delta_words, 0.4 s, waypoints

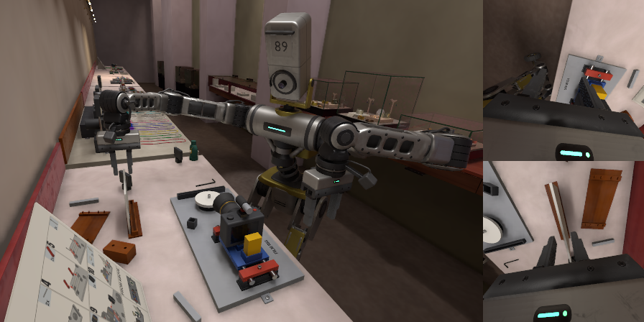R -343 352 723, 0 100 0, -91 0 -40, 29. L 212 346 521, 0 100 0, -89 0 -45, 64. Base. Camera 1354, 3 38 92, 100 -7 0

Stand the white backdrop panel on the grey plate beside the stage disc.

R down 55 B500500500
